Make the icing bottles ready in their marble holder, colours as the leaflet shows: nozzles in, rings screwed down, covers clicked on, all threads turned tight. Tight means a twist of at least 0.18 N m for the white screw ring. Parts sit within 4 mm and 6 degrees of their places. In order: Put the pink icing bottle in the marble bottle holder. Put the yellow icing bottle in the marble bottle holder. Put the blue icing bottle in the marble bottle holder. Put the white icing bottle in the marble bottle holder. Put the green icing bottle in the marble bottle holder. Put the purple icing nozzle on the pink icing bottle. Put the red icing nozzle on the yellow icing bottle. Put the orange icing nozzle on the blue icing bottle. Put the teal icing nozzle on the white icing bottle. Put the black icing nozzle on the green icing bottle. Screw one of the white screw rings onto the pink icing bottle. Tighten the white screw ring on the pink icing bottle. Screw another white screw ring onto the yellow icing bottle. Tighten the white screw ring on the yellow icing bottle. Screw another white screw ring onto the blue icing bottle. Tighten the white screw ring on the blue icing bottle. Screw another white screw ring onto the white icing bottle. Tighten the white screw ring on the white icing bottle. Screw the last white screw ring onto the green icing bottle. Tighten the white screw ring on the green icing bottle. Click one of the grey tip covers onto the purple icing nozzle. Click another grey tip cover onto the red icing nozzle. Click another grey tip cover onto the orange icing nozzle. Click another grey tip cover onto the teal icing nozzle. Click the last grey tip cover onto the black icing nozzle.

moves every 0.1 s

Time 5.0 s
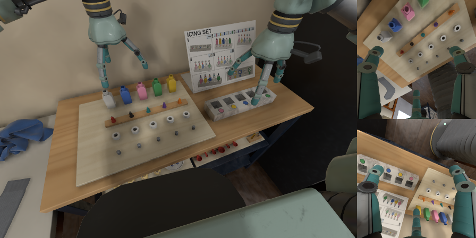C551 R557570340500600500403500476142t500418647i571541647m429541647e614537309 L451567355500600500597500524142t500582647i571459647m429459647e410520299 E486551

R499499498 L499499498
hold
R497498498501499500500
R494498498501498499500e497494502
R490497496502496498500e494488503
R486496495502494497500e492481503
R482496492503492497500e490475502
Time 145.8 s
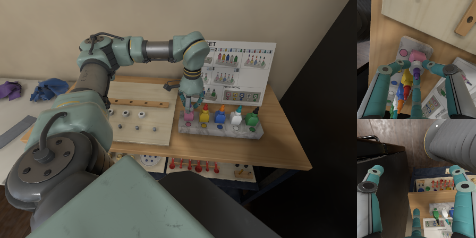C549 R597570246500600500424500565142t500418647i571541647m429541647e612495179 L510607359500600500432500573030t500523647i519488647m479488647e440551357 E541549

L500499500500561500500t500489496i489507494m515508493e501487500
L500499500500571500500t500488496i488508494m516508493
L499499499500577499500t500489496
L499499499500578499500t500489495i487509493
L499499499500579499500t500488495i486509493m516510492
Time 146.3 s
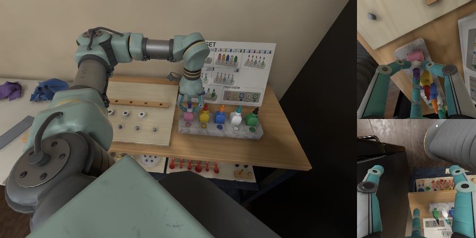C549 R597570246500600500424500565142t500418647i571541647m429541647e612496179 L510608360500600500501500600028t500521646i519489646m481488647e440547356 E541549

L499499499500579500500
L499498499500580500500
L499498499500580500500
L499499499500580500500
L499499498500580500500
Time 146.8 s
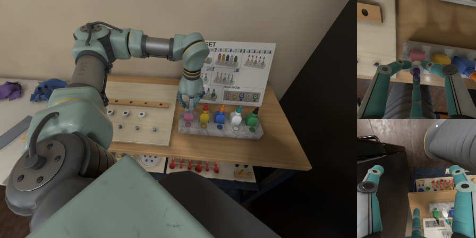C549 R597570246500600500424500565142t500418647i571541647m429541647e612496179 L510608360500600500590500544027t500521646i518489646m481489647e440543356 E541549

L499499498500580500500
L499499498500580500500
L499499499500579500500
L499499499500572500500e503487499
L499499499500564500500
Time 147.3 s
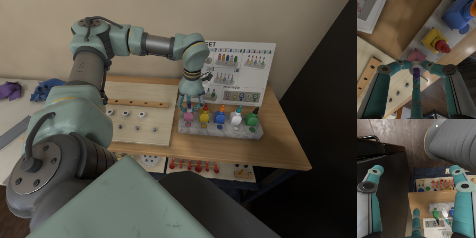C549 R597570246500600500424500565142t500418647i571541647m429541647e612496179 L510608359500600500585500447027t500521646i518489646m481489647e440540356 E541549

L499499499500557500500
L499499499500553500500
L499498499500551500500
L499499499500551500500
L499499499500551500500i488511493m518506492
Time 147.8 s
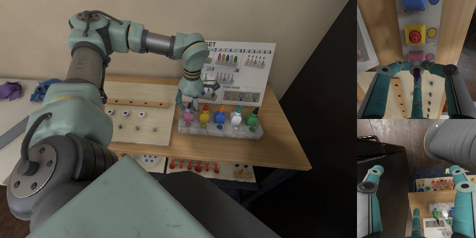C549 R597570246500600500424500565142t500418647i571541647m429541647e611496179 L510608359500600500531500405028t500522647i516486646m479492647e440537355 E541549

L499499499500550500500
L499498500500542500500i490516493m519502492
L499498500500533500500i491517493m519500493
L499498500500525500500i492520493m520498493
L499498499500520500500
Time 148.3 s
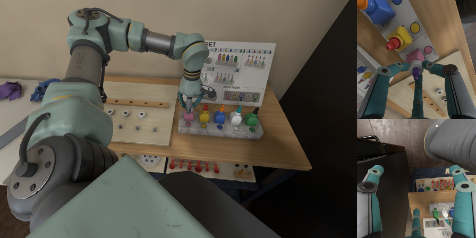C549 R597570246500600500424500565142t500418647i571541647m429541647e612496179 L510608360500600500480500402027t500522647i515483646m481495646e441535355 E541549

L500498499500518500500i493522492m518496493
L501498499500518500500m517495494
L500499499500500500500m517494494
hold
hold
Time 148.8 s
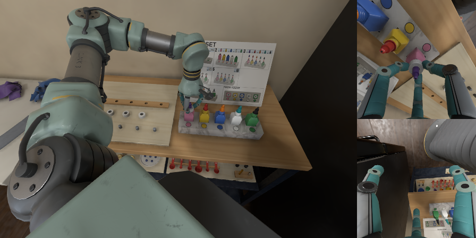C549 R597570246500600500424500565142t500418647i571541647m429541647e612496179 L510608360500600500469500405026t500522647i516483646m482494645e441535355 E541549

hold
hold
L500498498t500488495i490517492m513499495
L501497498501500500500t500495498i495507497m506499498
Lt500501500i501500500m499500500
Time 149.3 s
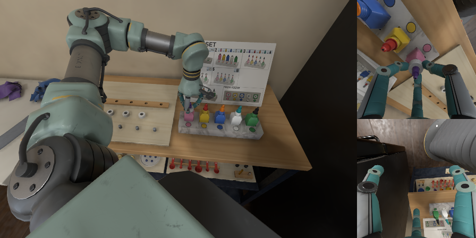C549 R597570246500600500424500565142t500418647i571541647m429541647e612496179 L510608360500600500472500404027t500522647i517483646m482494645e441535355 E541549

L501495499t500502500i502500500m499499500
L500490499t500503500i503500500m498498500
L499484499500498500500t500504500i504499500m498497500
L493480500500489500500t500509500i509497500m491492500
L487479501500476500500t500511500i511498501m489491501
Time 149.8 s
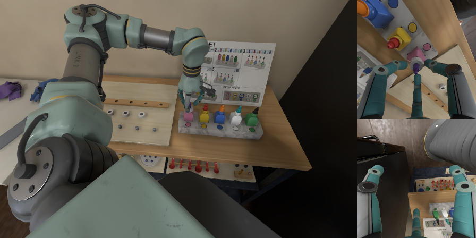C549 R597570246500600500424500565142t500418647i571541647m429541647e612496179 L509604360500600500476500403041t500530647i523481646m476489646e440534355 E541549

L477484502500458500500i510499500m490492501
L469490504500443500500i506501500
L463498505500432500500m497497500
L460502506500426500500
L459506505500424500500
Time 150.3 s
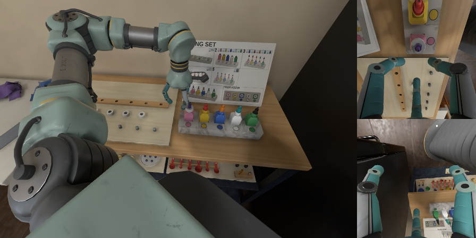C549 R597570246500600500424500565142t500418647i571541647m429541647e612496179 L498602362500600500549500413056t500536647i531482647m468482646e430536352 E541549

L459507505500423500500
L460508505500423500500
L461508505500423500500e468514486
L461509505500422500500
L461509506500422500500
